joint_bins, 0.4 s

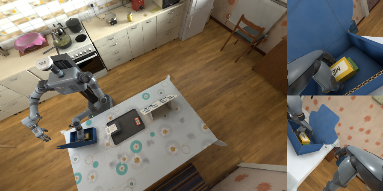R joints -8 56 6 132 57 -60 5, 515 -300 167, 21 10 -97, 88 41 23, 96, tips 17 -13 122, 29 106 123, 6 107 124, -13 40 67. L joints 33 21 -53 97 4 -79 64, 588 5 37, 5 0 -100, -100 0 -5, 52, tips 16 -9 124, 26 -78 125, 6 -78 124, -14 -42 56. Torso joints 595. Base. Camera 936 695 1403, -45 4 -89, 22 97 -7

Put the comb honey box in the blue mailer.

128 128 128 128 128 128 128 255 128 128 128 128 128 128 128 128 128 128 128 128 128 128 128 128 128 128 128 153 126 151 131 129 114 130 128 118 130 128 127 128 128 128 128 128
